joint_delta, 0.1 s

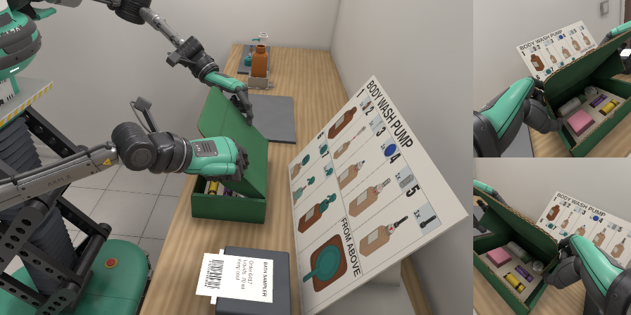R joints 34 47 -40 103 55 -37 21, 556 -121 119, 21 41 -89, 89 30 35, 26, tips 14 21 124, 15 82 125, 6 44 73, -10 40 65, -21 39 59. L joints 61 53 -77 105 32 -28 64, 551 78 117, 24 -42 -88, -90 24 -36, 37, tips 15 -13 124, 15 -86 125, 7 -44 71, -10 -40 63, -21 -39 56. Torso joints 334. Base. Camera 611 -642 535, -6 81 -59, 99 10 4

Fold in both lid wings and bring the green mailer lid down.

R485498495493486519494474t503527492i503466492m500499498r500500497l501500498 L476494504489468510509478t502487499i501519499m500500498r500500498l501500499 B500500500
